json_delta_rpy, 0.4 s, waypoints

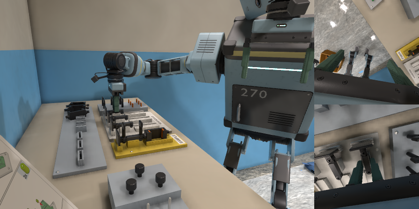R 318 -585 44, 0 -1 -100, -63 -78 0, 20. L 432 -4 250, 0 0 -100, 0 -100 0, 110. Base. Camera 969 -13 300, -84 -47 -27, -49 87 2

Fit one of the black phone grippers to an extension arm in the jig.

{"right": {"position": {"x": 11.0, "y": -14.5, "z": 33.6}, "rotation": {"roll": -0.1, "pitch": 0.3, "yaw": -0.7}}, "left": {"position": {"x": 0.1, "y": 0.1, "z": 0.0}}, "base": {"forward": 0.2, "left": 0.2, "turn_left": 0.0}}
